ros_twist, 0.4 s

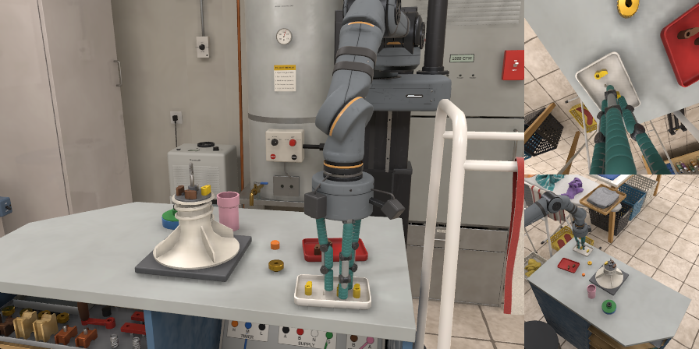R 652 -35 24, 0 0 -100, -94 -34 0, 24. Camera 1385 13 436, -93 -23 -28, -24 97 -2

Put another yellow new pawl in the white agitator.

twist: {linear: {x: 0.000, y: -0.001, z: 0.000}, angular: {x: 0.00, y: 0.00, z: 0.00}}
gripper: {position: 0.009}
